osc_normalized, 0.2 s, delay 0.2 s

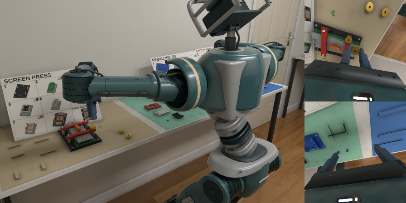R 417 -418 140, -1 1 -100, 0 -100 -1, 110. L 407 404 125, -1 0 -100, -100 -9 1, 24. Base. Camera -516 714 564, 77 -52 -37, -57 -82 -2

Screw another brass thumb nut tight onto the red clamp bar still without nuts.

[0.000, 0.000, 0.000, 0.000, 0.000, 0.000, -1.00, 0.177, 0.157, 0.012, -0.009, -0.011, 0.463, 0.99, 0.000, 0.000, 0.000]
